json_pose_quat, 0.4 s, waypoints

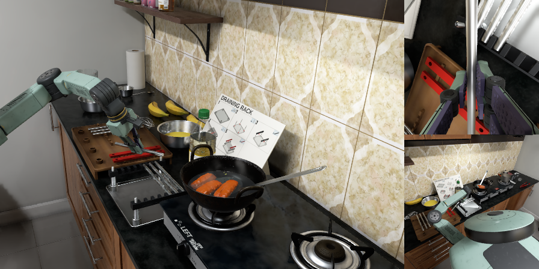R 735 -163 127, 44 14 -88, -76 -47 -46, 11. Base. Camera 364 -1334 699, 43 81 -39, 89 -46 4
{"arm": {"position": [0.735, -0.163, 0.127], "rotation": [0.178, -0.842, 0.484, -0.161], "gripper": 0.011}, "base": [0.000, 0.000, 0.000]}

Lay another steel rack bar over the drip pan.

{"arm": {"position": [0.721, -0.279, 0.117], "rotation": [0.222, -0.719, 0.622, -0.218], "gripper": 0.006}}
